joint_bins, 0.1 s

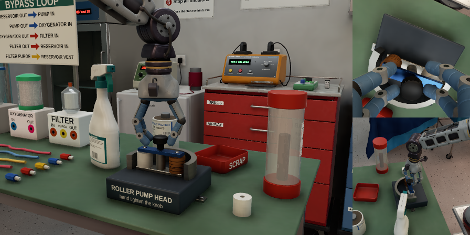R joints 32 6 115 0 59 -145, 639 -229 142, 0 0 -100, -39 92 0, 39, tips 18 -27 146, 18 28 147, -18 25 146, -18 -25 146. Torso joints 416. Base. Camera -42 -624 352, 87 45 -20, 46 -89 0

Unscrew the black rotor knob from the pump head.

126 127 129 128 128 177 79 128 128 128 128 128 128 128 128 128 128 128 128 128 128 128 128
